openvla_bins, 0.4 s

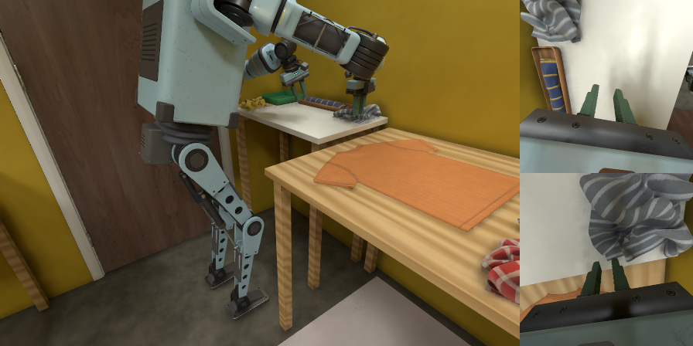R 389 -244 1067, 6 89 45, 84 -29 46, 20. L 179 -331 1174, 37 78 51, -87 48 -9, 28. Base. Camera 1127, -6 -89 -44

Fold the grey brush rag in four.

133 131 130 128 128 128 47 128 128 128 128 128 128 64 128 128 128
